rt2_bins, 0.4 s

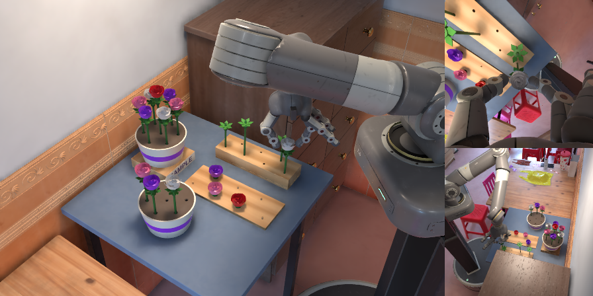R 236 -310 945, -4 1 -100, -99 12 4, 40, tips 0 -33 176, 30 125 157, 0 30 178, -30 124 157. Base. Camera 574 713 1827, -11 -75 -65, -99 15 0

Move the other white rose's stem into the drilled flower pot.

0 128 128 128 128 128 128 220 128 133 127 128 124 132 128 121 126 128 124 132 128 128 128
